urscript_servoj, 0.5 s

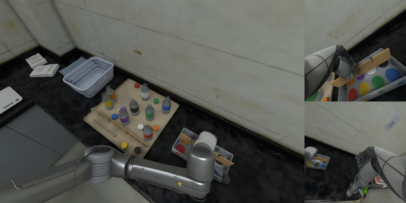R joints 81 56 -44 100 -113 96 -126, 631 -152 1206, 0 0 -100, 100 0 0, 104, tips 9 -10 133, 25 112 135, 7 113 135, -11 113 131. L joints 41 14 -42 81 -4 -84 71, 745 108 852, 13 4 -99, -92 -37 -13, 0, tips 17 -43 134, 18 -57 135, 7 -49 67, -11 -47 60. Torso joints 745. Base. Camera 451 71 1470, 33 50 -80, 81 -58 -3
servoj([1.4206, 0.9847, -0.7638, 1.7503, -1.9720, 1.6836, -2.1960]) # right
rq_move(0) # right
set_thumb([0.009, -0.010, 0.133]) # right
set_index([0.025, 0.112, 0.135]) # right
set_middle([0.007, 0.113, 0.135]) # right
set_ring([-0.011, 0.113, 0.131]) # right
servoj([0.7150, 0.2528, -0.7417, 1.4218, -0.0613, -1.4727, 1.2354]) # left
rq_move(255) # left
set_thumb([0.017, -0.043, 0.134]) # left
set_index([0.018, -0.057, 0.135]) # left
set_middle([0.007, -0.049, 0.067]) # left
set_ring([-0.011, -0.047, 0.060]) # left
set_torso([0.745])
set_base([0.000, 0.000, 0.0000])

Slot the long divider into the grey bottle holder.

servoj([0.6992, 0.2448, -0.7518, 1.3854, -0.0776, -1.4289, 1.2509]) # left
set_thumb([0.017, -0.062, 0.126]) # left
set_index([0.021, -0.037, 0.126]) # left
set_middle([0.007, -0.048, 0.067]) # left
set_base([0.000, 0.000, 0.0001])
